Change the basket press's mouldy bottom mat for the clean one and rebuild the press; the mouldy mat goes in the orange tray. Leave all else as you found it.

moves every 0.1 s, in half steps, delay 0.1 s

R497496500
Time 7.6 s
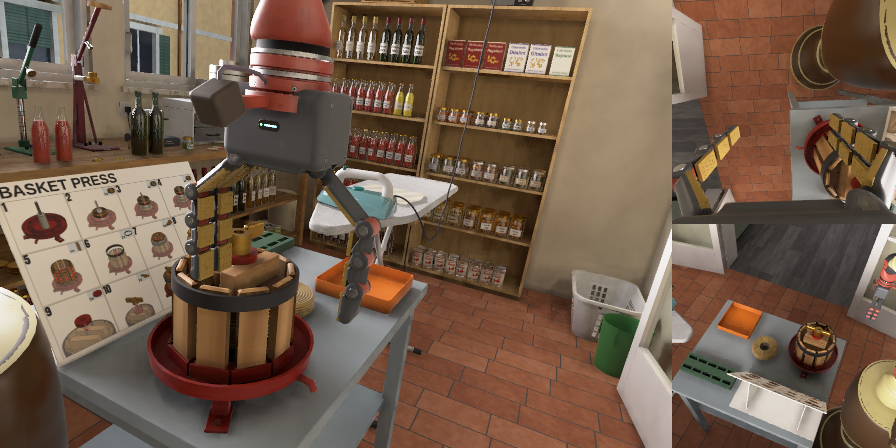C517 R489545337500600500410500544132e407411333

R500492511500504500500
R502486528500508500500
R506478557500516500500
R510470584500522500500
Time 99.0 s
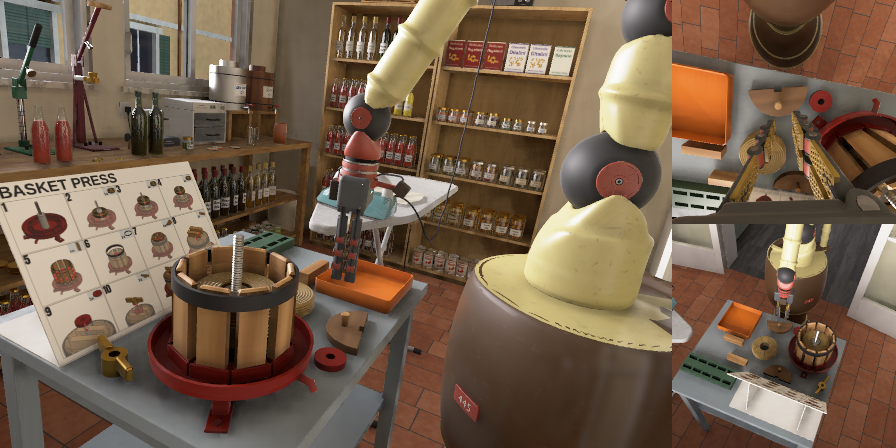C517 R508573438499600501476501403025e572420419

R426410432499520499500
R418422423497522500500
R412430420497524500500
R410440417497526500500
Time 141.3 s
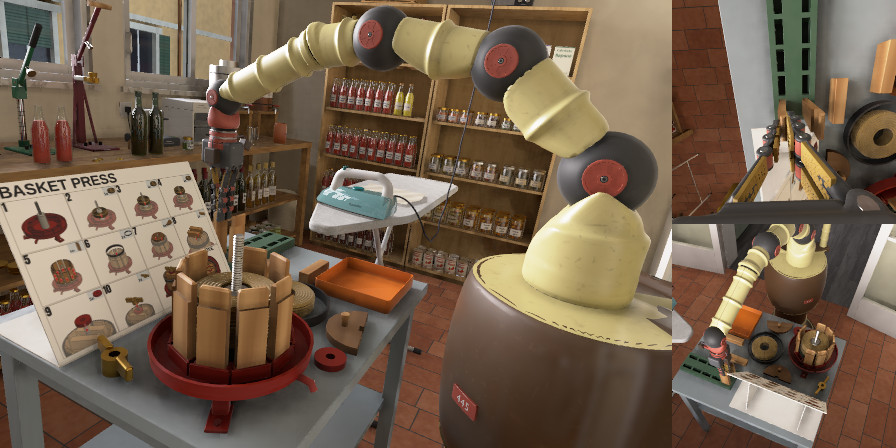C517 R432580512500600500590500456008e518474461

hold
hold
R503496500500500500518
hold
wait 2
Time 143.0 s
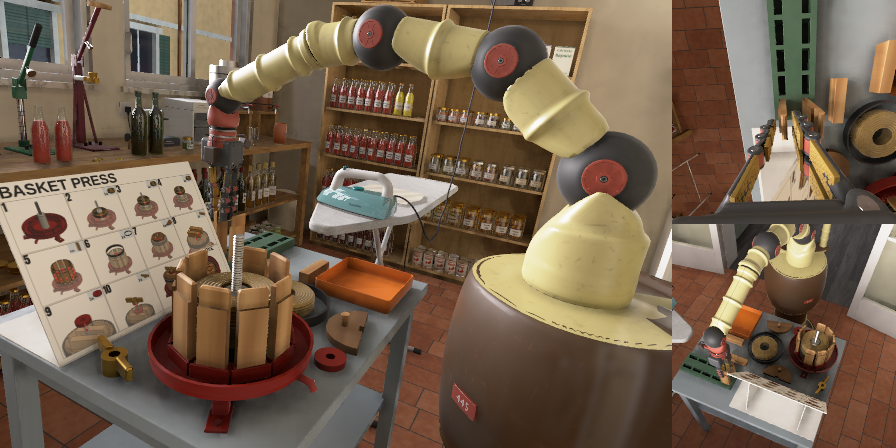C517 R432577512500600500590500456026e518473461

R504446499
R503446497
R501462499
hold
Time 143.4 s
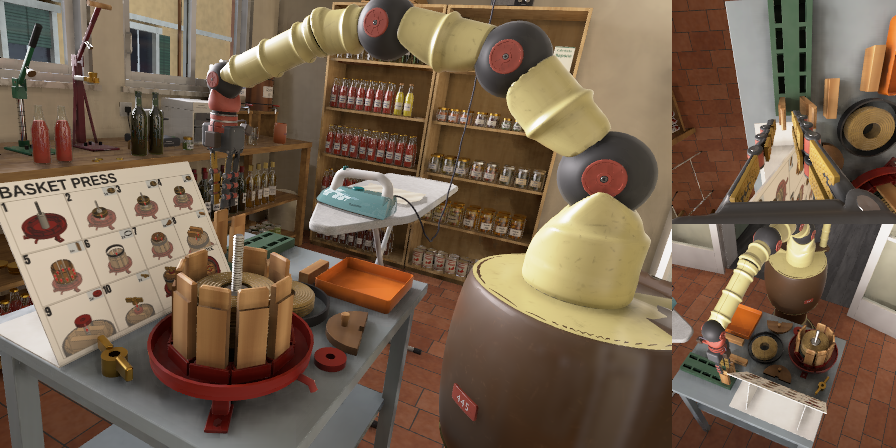C517 R432569512500600500590500456026e519469460

R503496500
R504498499
hold
hold
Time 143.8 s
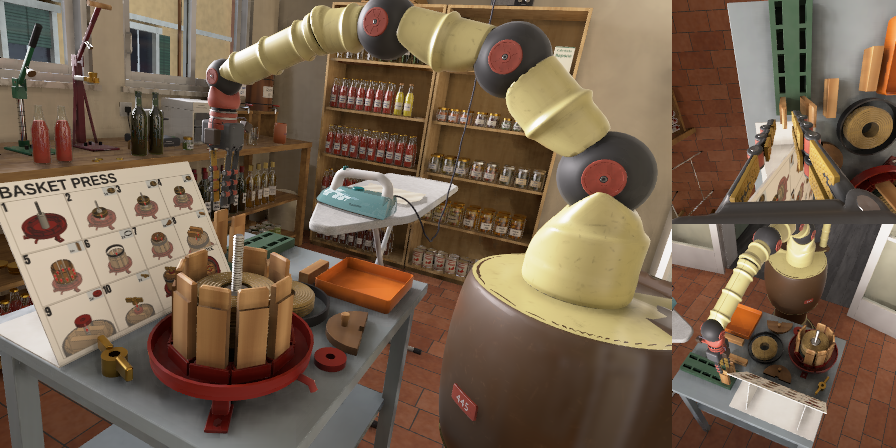C517 R432569512500600500590500456026e519469460

R507476490500508500540
R511460479500518500540
R520450454501542501540
R530458429500562500540
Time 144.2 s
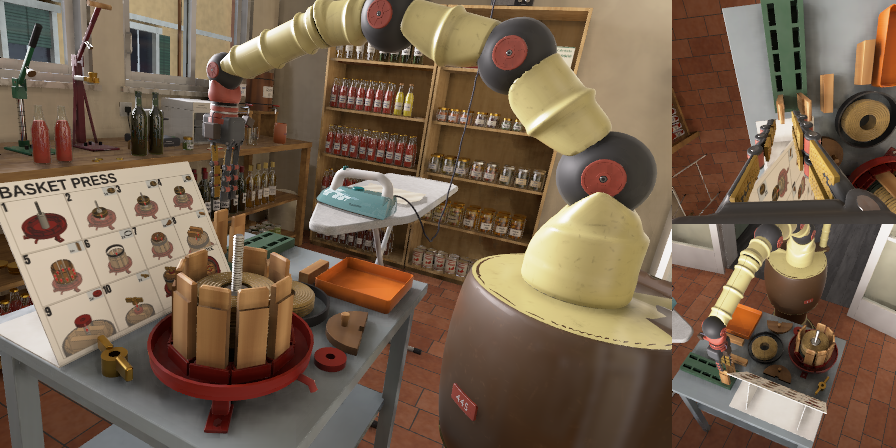C517 R434564508500600500583500444026e522463457

R536468412499576501540
R537478408499582501540
R539486409499584499540
R536486409499584499540
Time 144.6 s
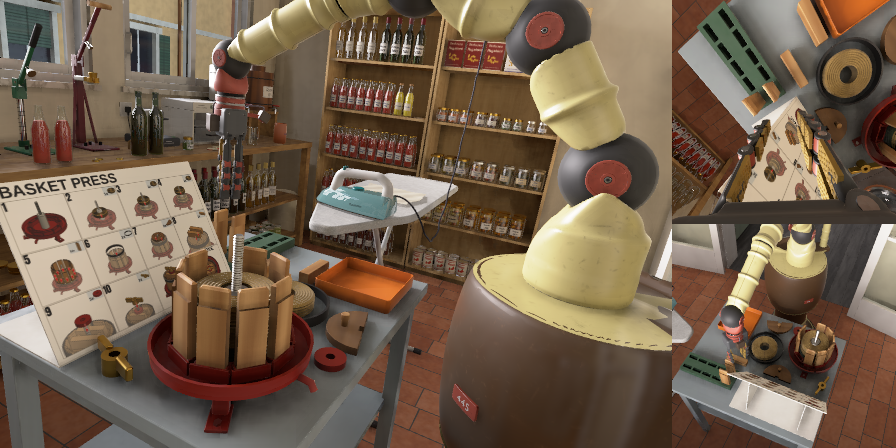C517 R441559490499600501540501409052e529449447

R536488409499584499540
R537488408499584499540
R539486407497584500540
R537486408497584500540
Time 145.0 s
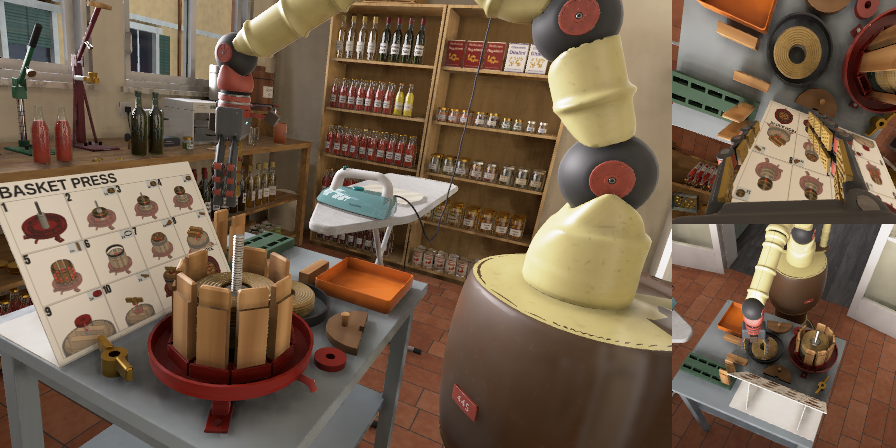C517 R448557472499600501482500402088e536441437

R537486408497584500540
R537488408499584499535
R537488408499584499500
R537486408499584499500
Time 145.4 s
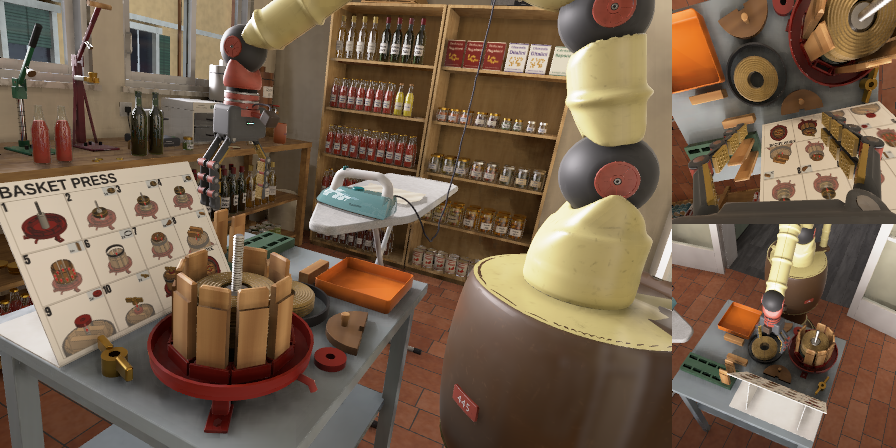C517 R455556453500600501430500428123e544434427

R537486408497584500500
R539486409497584500500
R536486409499584501500
R536488409500584500500
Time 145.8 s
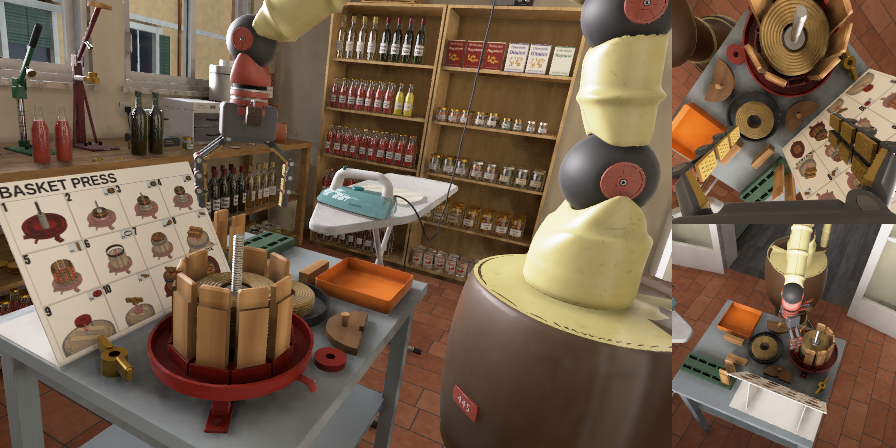C517 R462553435499600500402499480132e551428419

R537492408499582499500
R537498411497580500500
R534518419497574500500
R529542432497562500500
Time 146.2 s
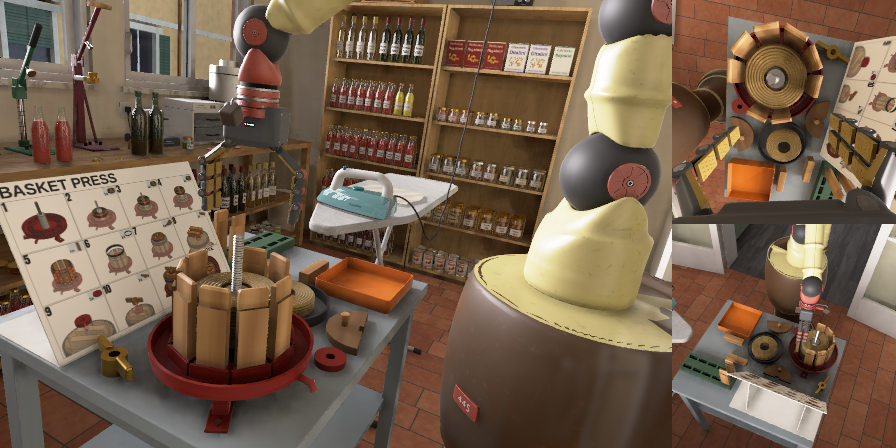C517 R469554417499600501407499536132e557426413

R519562458499538499500
R506566483
R500554500
R501538504
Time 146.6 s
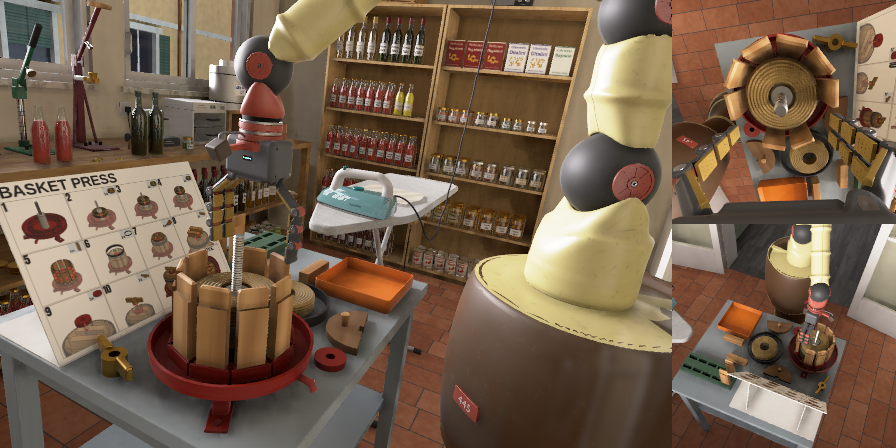C517 R471567412501600501414500551132e552430411

R503516503
R504504499
hold
hold
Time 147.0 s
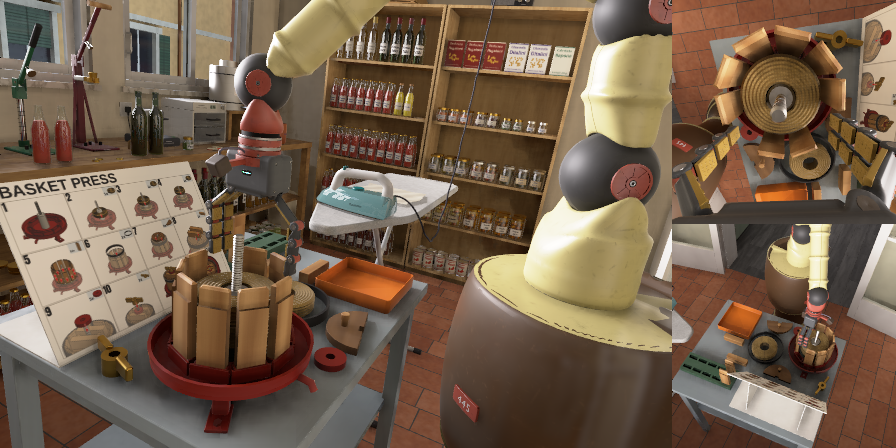C517 R472570412500600500414500551132e551431411

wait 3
R501498501
hold
R501498501
hold
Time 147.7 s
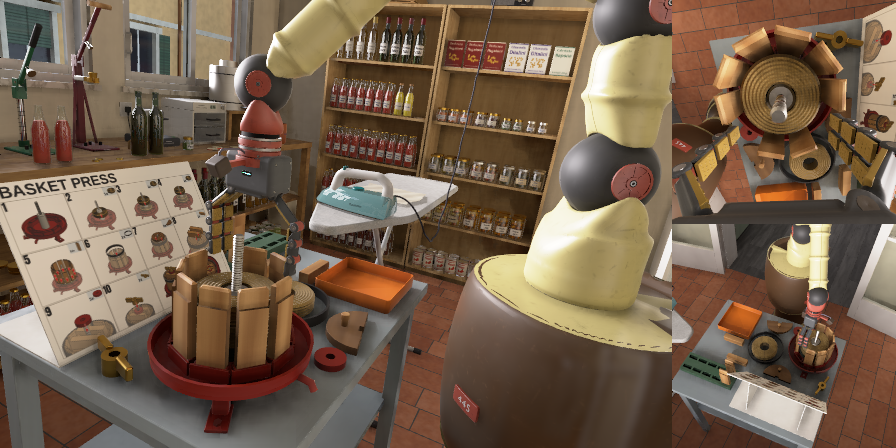C517 R471570412500600500414500551132e550431411

hold
R503514500
R503530500
R503542500
R500540500
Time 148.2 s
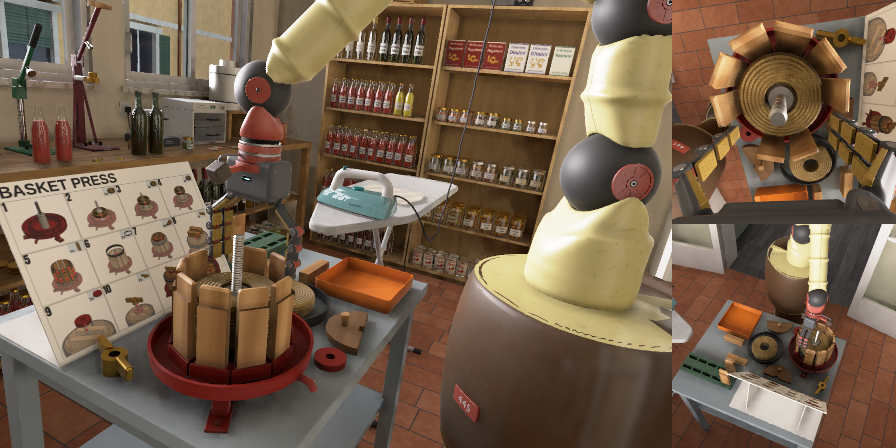C517 R471574412500600500414500551132e547433411

R501538499
R504530499
R504516499
hold
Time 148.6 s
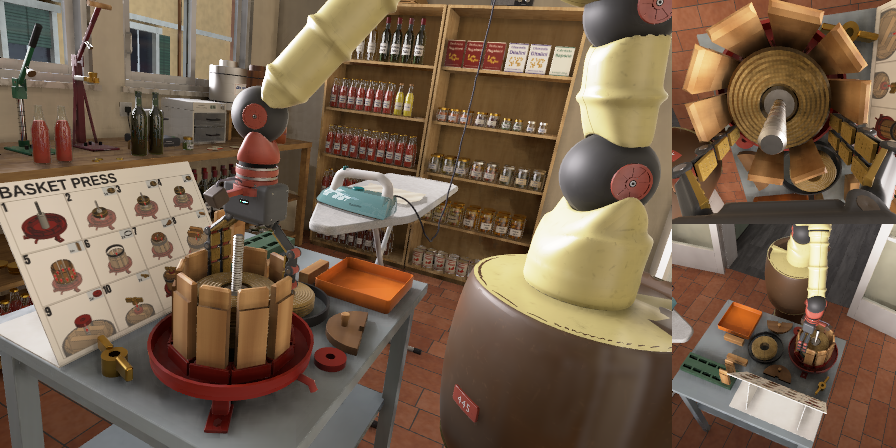C517 R471582412500600500414500551132e544436411

hold
hold
R503496500500500500460
R503496500500500500460
R501498499500500500460
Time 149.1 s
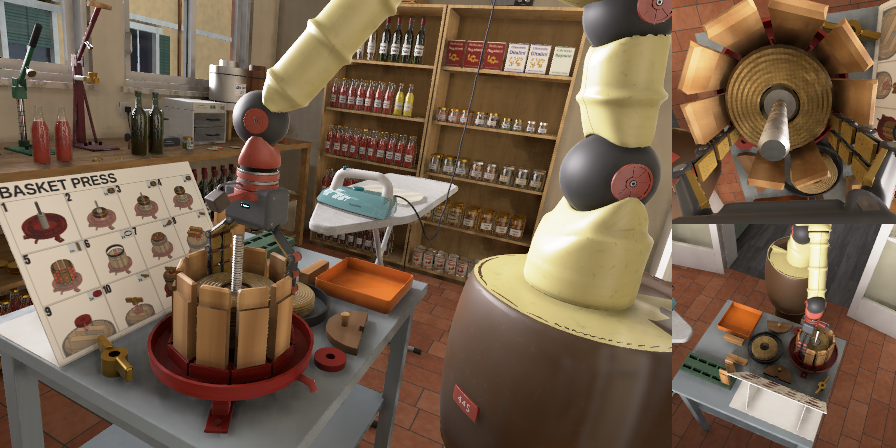C517 R471582412500600500414500551131e544436411

R501498499
R503498500500500500460
R501496501499500501460
R501496501500500503490
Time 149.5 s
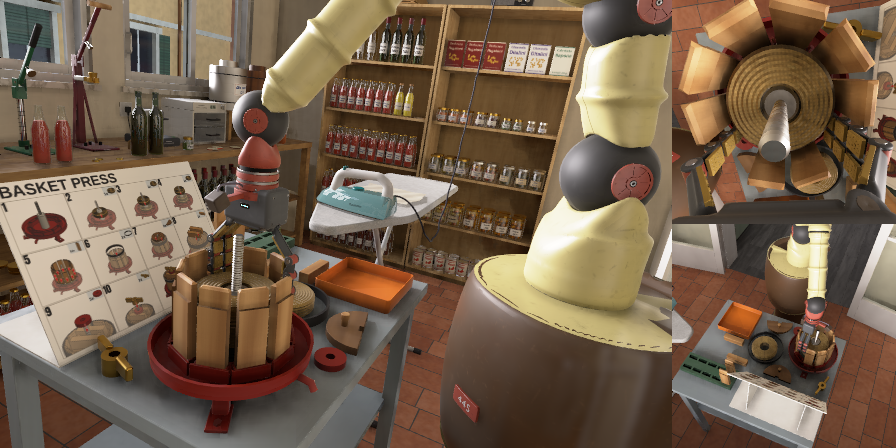C517 R471582412500600500414500551121e544437411

R500496500500500500490
R503498500500500500490
hold
hold
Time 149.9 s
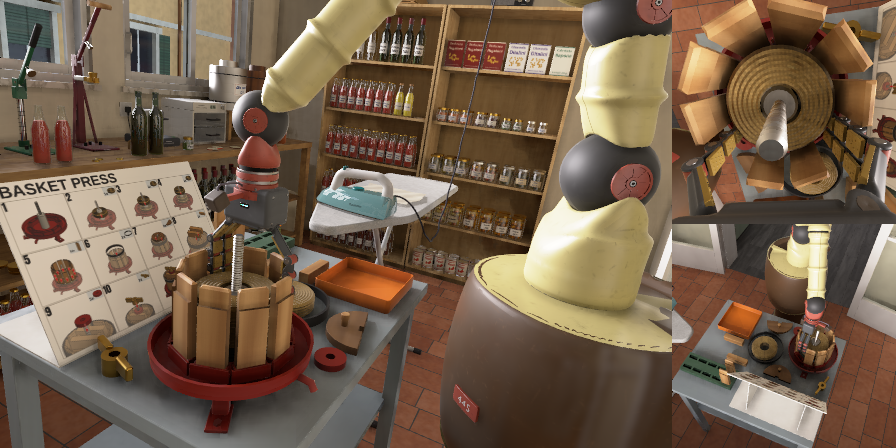C517 R471582412500600500414500551121e544436411

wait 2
R503476500
R503454500
R500424500
R503408500
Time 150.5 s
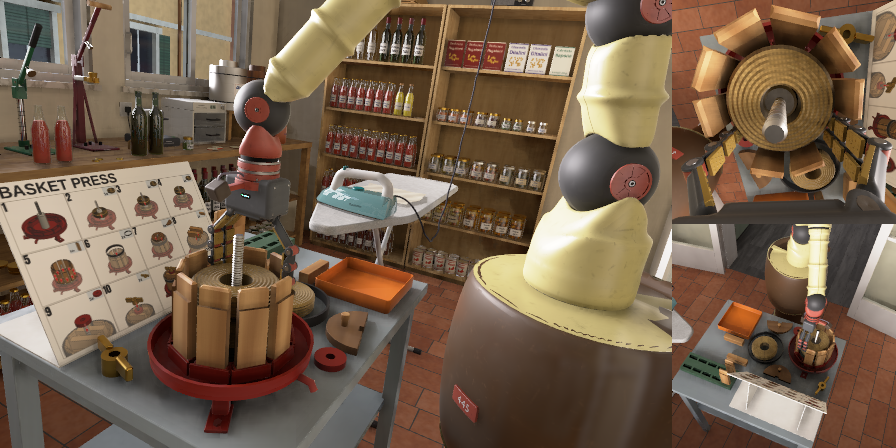C517 R472575412500600500414500551121e548433411

R501398499
R501398499
R500400500
R500402506501498499500
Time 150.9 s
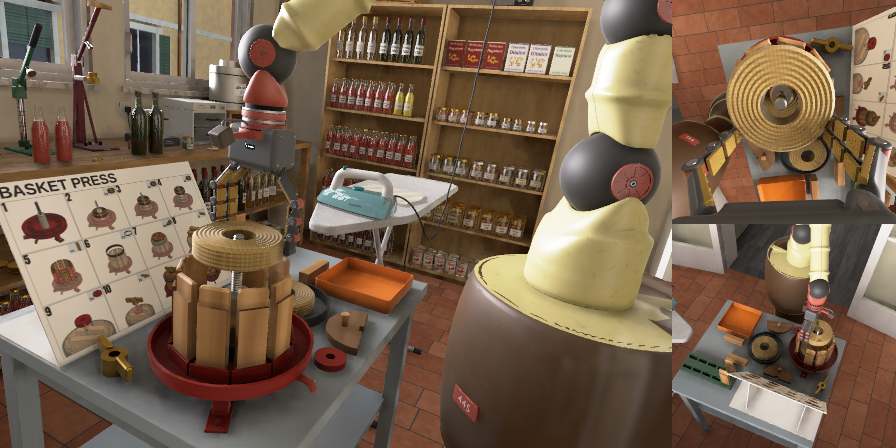C517 R472555412499600500414499551121e558425411

R496418537501488499500
R490438572500474500500
R485472604499464499500
R481496618499460499500
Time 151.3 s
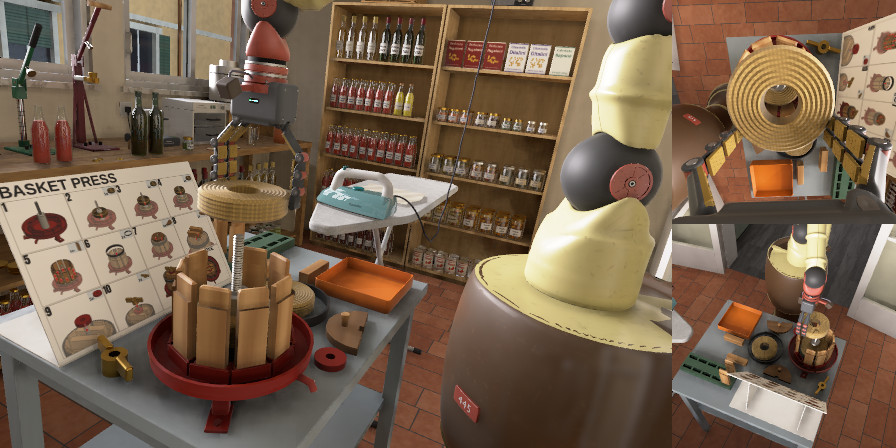C517 R470543424500600500407500537121e561422415

R480514625500458500500
R481518627501456501500
R484518630504456502500
R484518630504456502500
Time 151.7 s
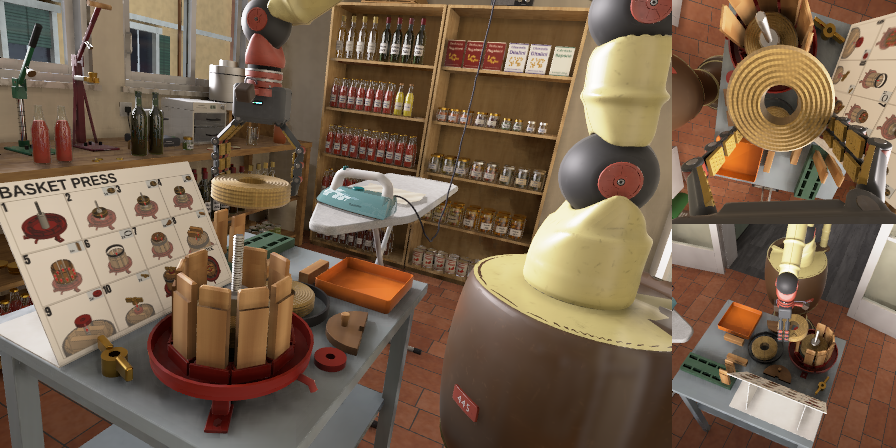C517 R465547450500600499400501507121e553427425

R482518628503456503500
R481520629501454501500
R481520629501454501500
R481520629503454500500
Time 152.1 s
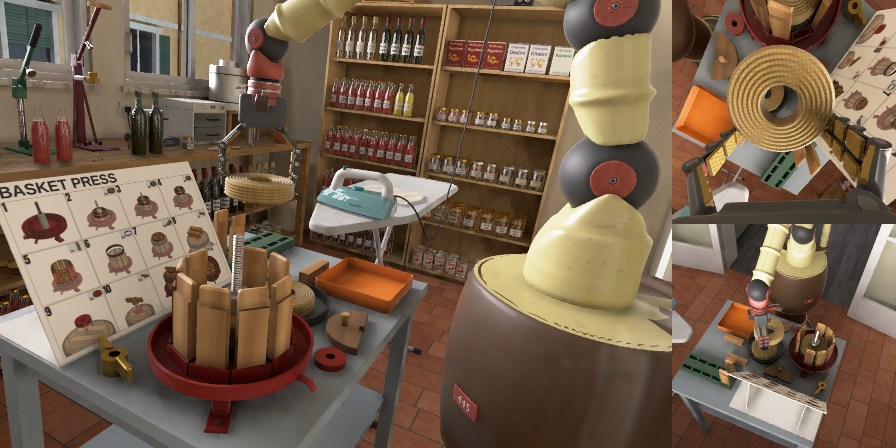C517 R461552477500600498403500474121e545434438

R482522628504456502500
R483528625503456503500
R481532624503456503500
R481538624501456501500
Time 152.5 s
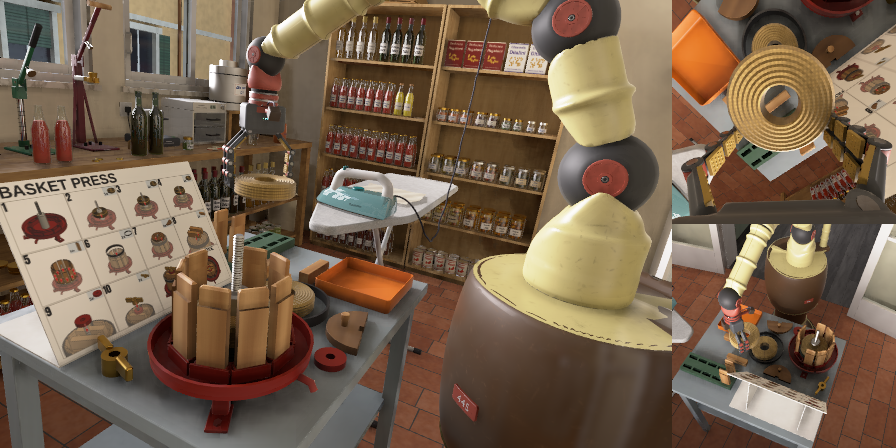C517 R457558503500600499416499445121e538444452

R481544621503458500500
R483552617503458500500
R483562611503460503500
R485572607503462503500
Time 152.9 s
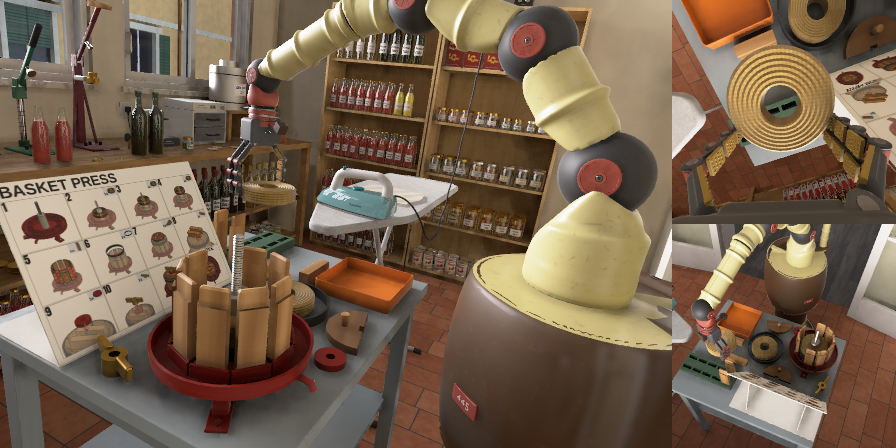C517 R452569527501600499436499423121e530461467

R487588594503468503500
R489598579503472503500
R492604556504480502500
R493598537504486502500
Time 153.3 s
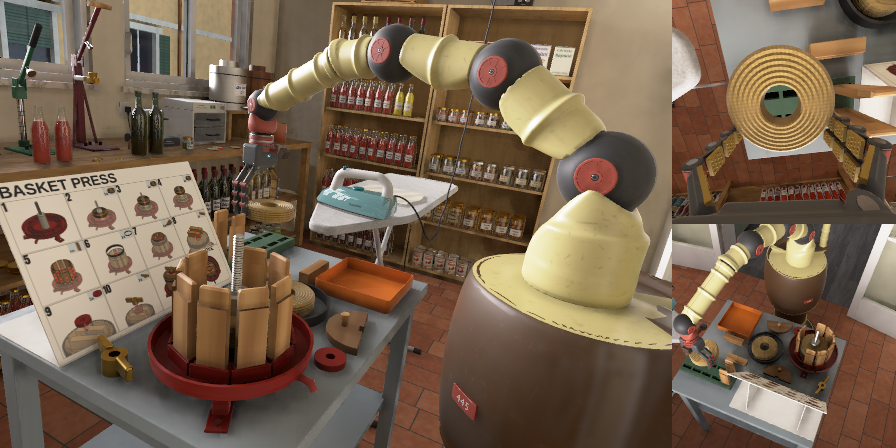C517 R450589544500600499453499412121e525483479

R497576517
R498548504
R501522499501500501500
hold
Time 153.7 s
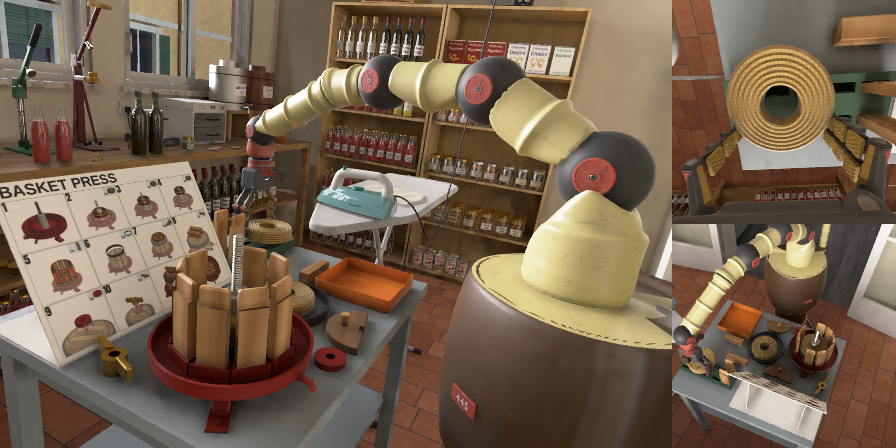C517 R449602546500600500456500410121e523492481

R501498499
hold
hold
hold
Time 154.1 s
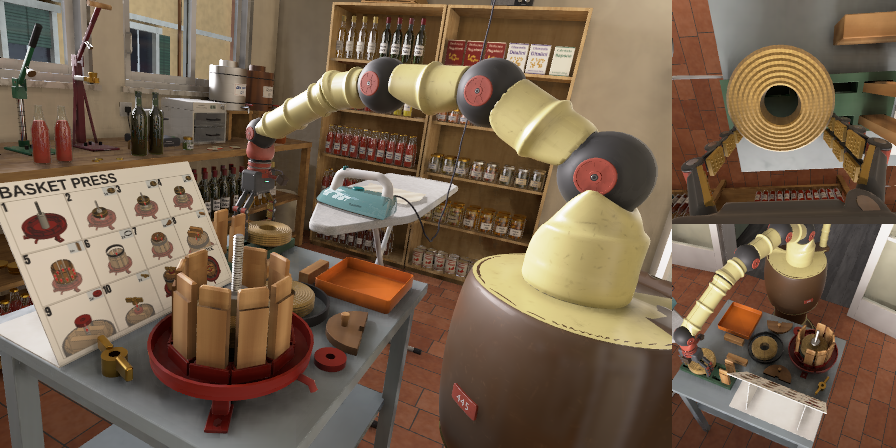C517 R449602547500600500456500410121e523493481

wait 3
R504494496
hold
R504494496
hold
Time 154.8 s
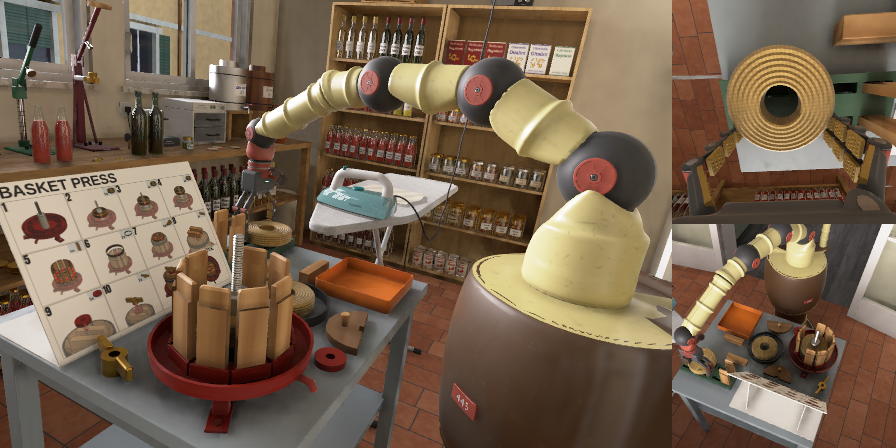C517 R449602546500600500456500410121e523493481

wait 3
R504496499
R504498499
R504502499
R504506499
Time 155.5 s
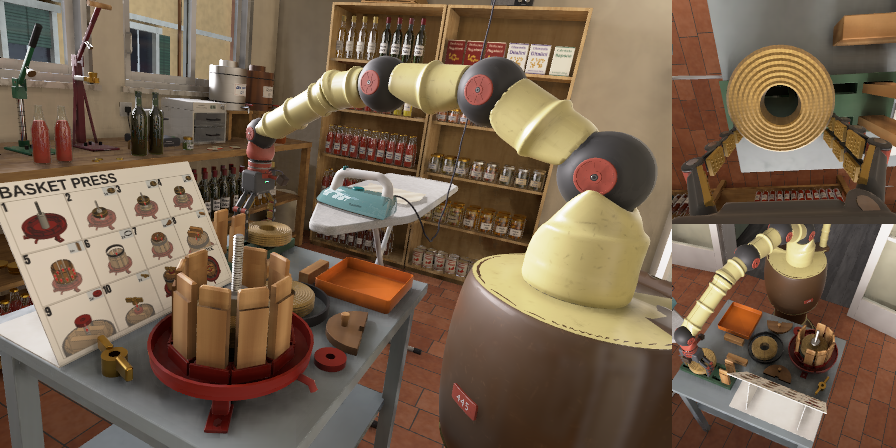C517 R449603546500600500456500410121e523493481

R503506500
R503506500
R503504497
R504506496
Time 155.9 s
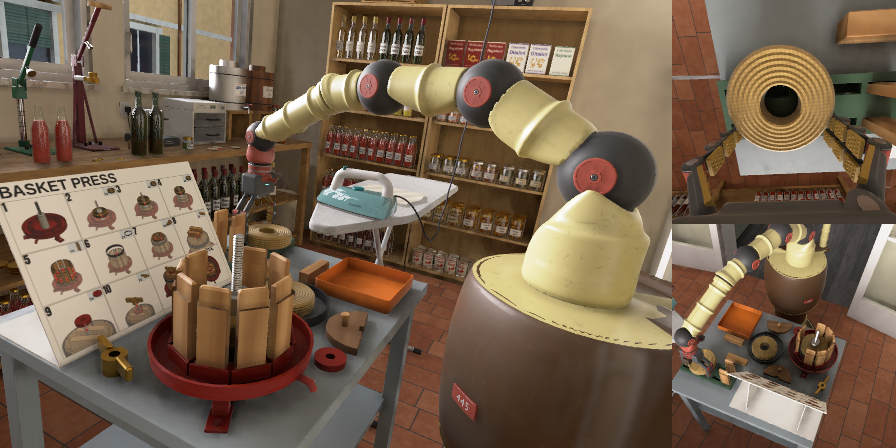C517 R449605547500600500456500410121e523495482

R503506497
hold
R503496497
hold
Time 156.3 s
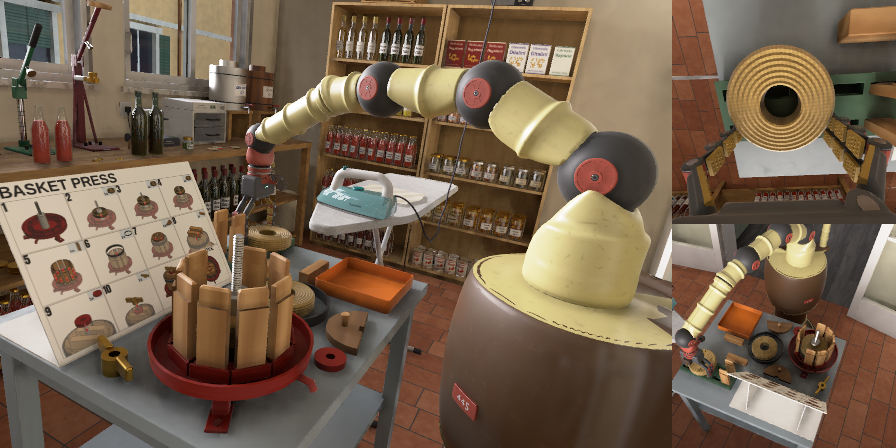C517 R449605546500600500456500410121e522496482

hold
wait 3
R504496499500500500514
hold
hold
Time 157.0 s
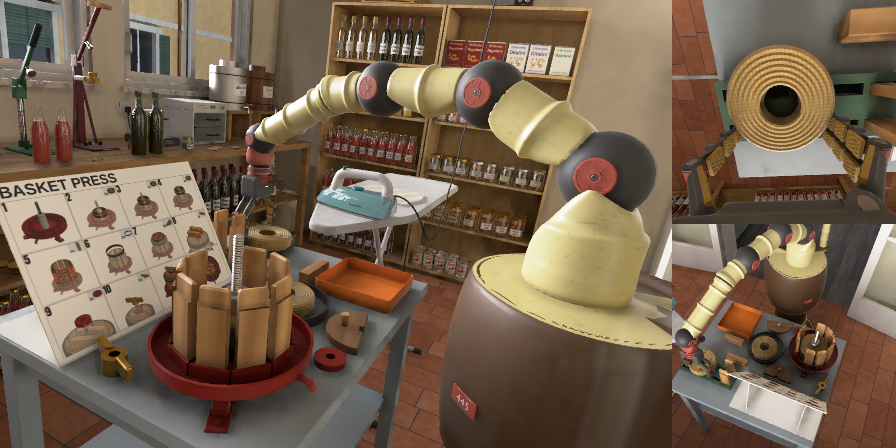C517 R449605546500600500456500410121e522495481

hold
hold
hold
hold
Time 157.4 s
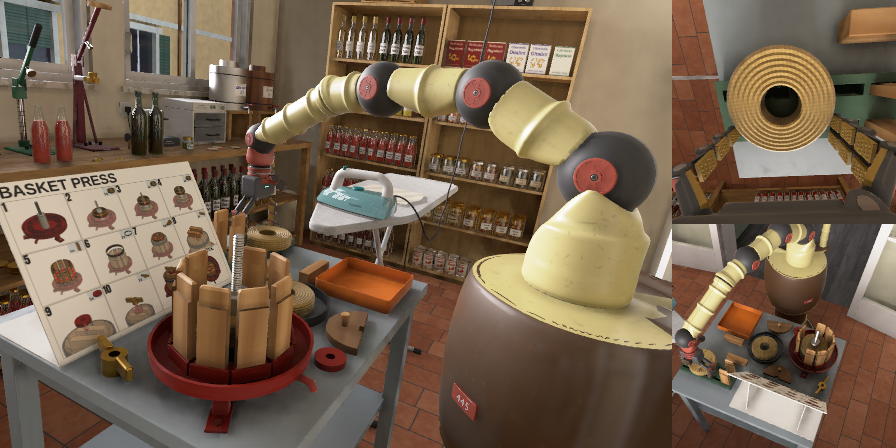C517 R449606546500600500456500410132e522495482

hold
R503494497
R503490497
R503482497
R504460499
R503432497
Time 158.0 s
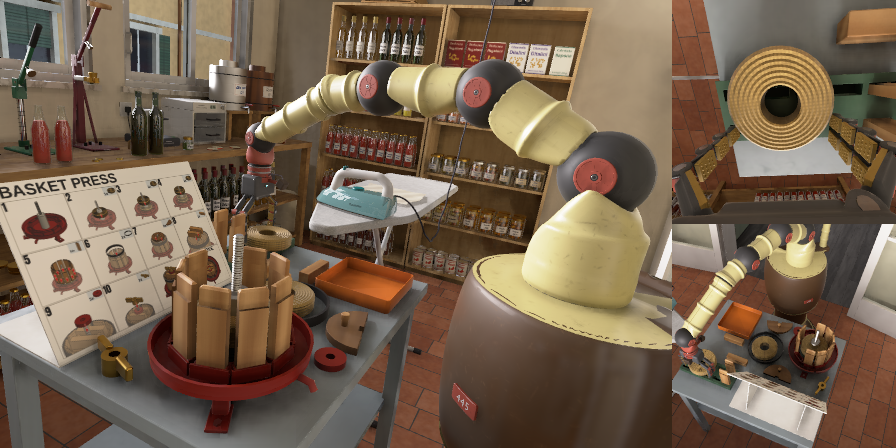C517 R449604546500600500456500410132e523493481

R505402487501504501500
R508390468500510500500
R512394440500520500500
R516408414499528499500
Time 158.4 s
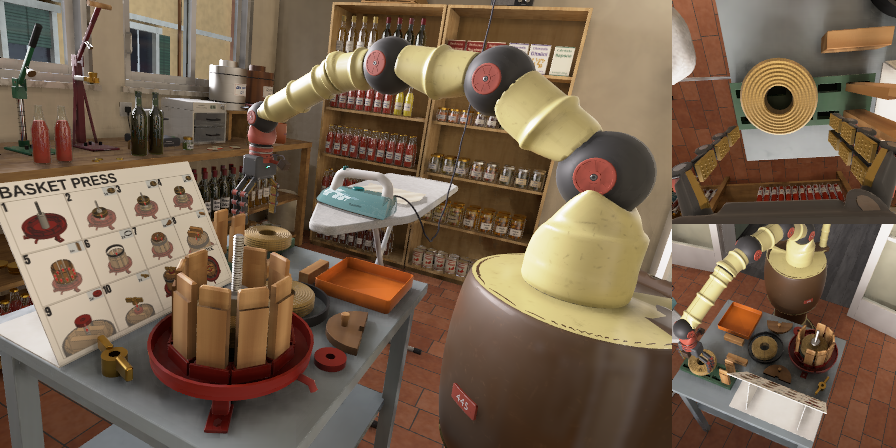C517 R450585543499600501452500412132e526476476

R520426395499536499500
R520440386499540499500
R522454379497542500500
R522464376497542500500
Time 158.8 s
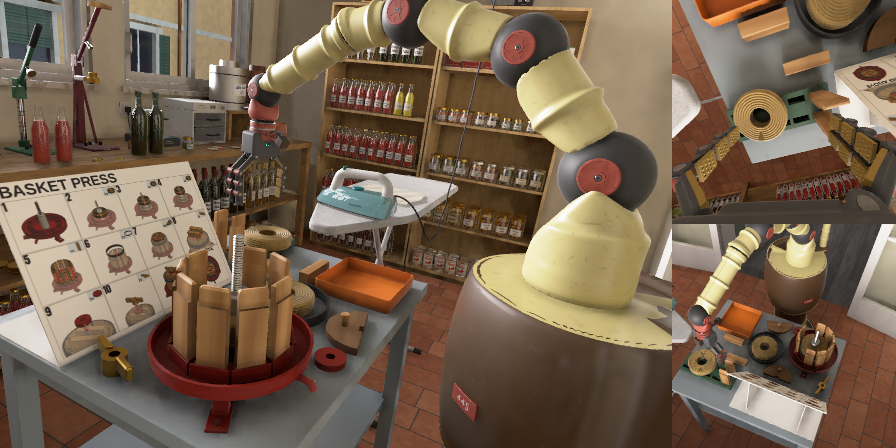C517 R453572522499600501431501428132e532456462

R523472372497544500500
R522478371497544497500
R522480371497544497500
R522482373497544500500
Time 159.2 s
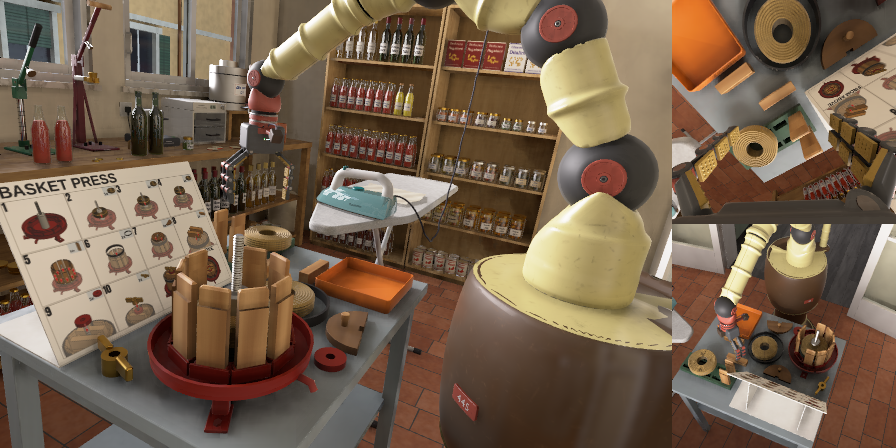C517 R458567496500600501412500452132e537444447

R523480372497544500500
R523480372497544500500
R523480372499544499500
R523484372499544499500
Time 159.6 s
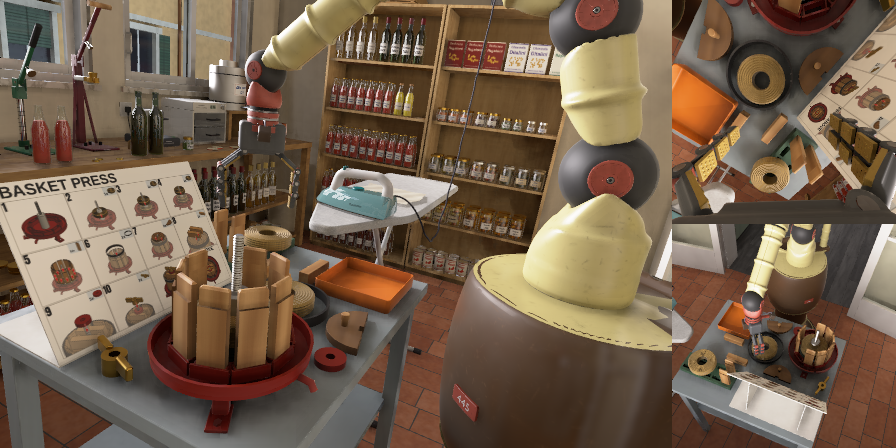C517 R462563471499600501402500482132e544435434

R520482372497544500500
R522482373497544500500
R522482373497544500500
R522482373497542500500
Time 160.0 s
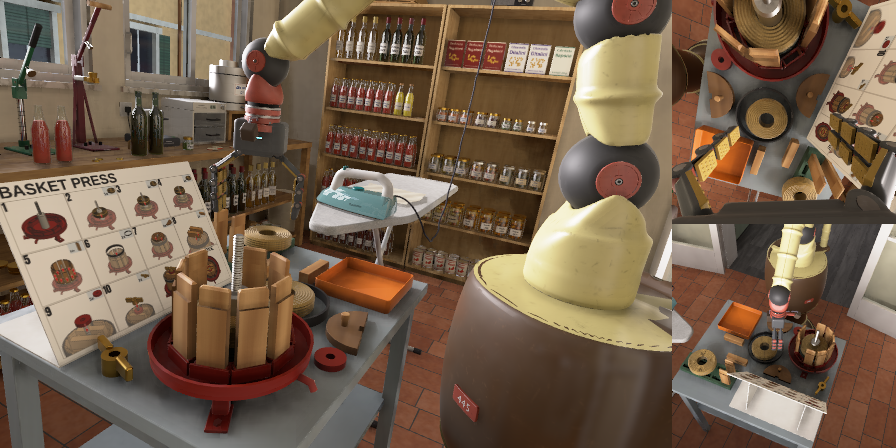C517 R466560445500600501401500513132e550429422

R522486376497542500500
R521494382497540500500
R520516395497536500500
R515540413497530500500
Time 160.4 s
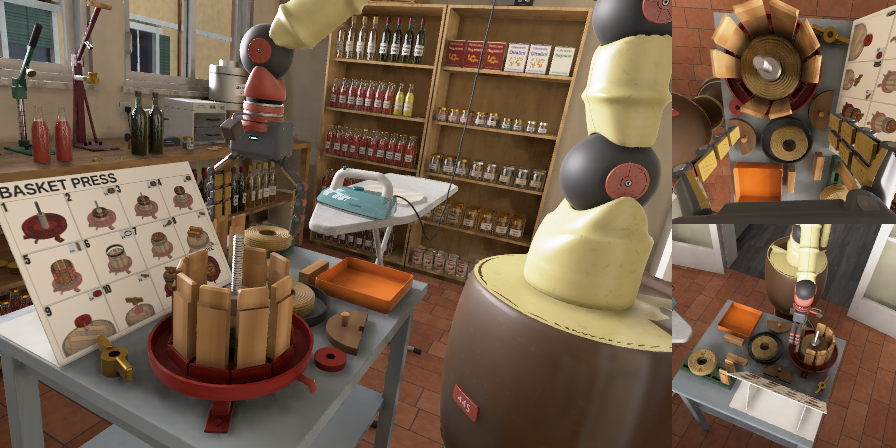C517 R470559421499600501409499541132e555426413

R509566448499518499500
R502578479
R501574499
R501554504
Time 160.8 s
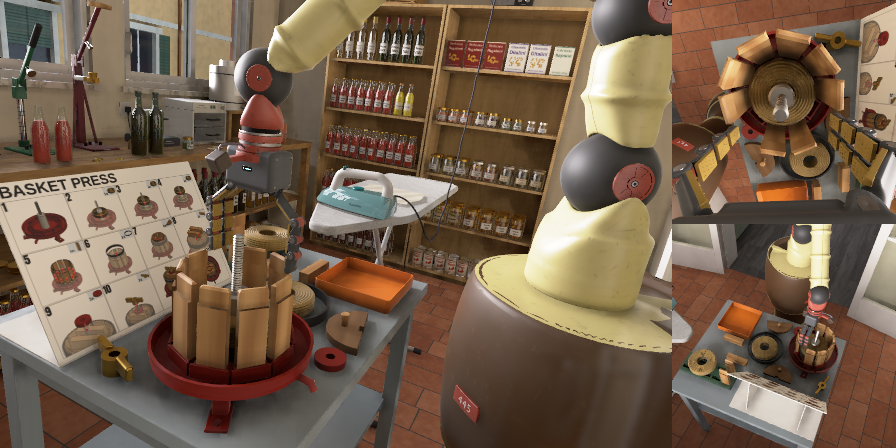C517 R472572411501600501414500551132e547432411

R503528503
R503510500
hold
hold
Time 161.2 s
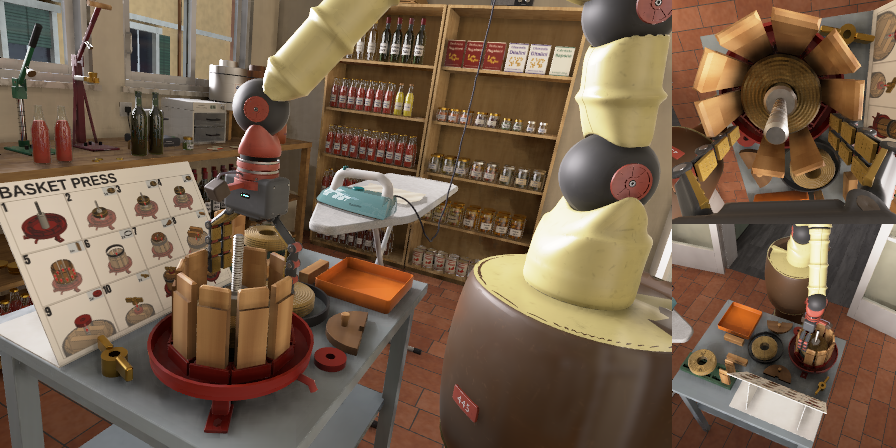C517 R472578412500600500414500551132e545434411

hold
hold
hold
R501498501
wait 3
R503514500
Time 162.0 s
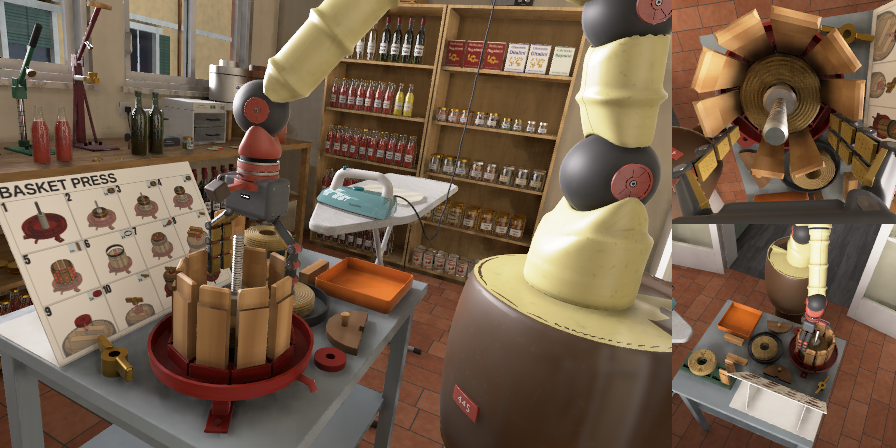C517 R471579412500600500414500551132e545434411

R503530500
R504542499
R501540499
R503536500
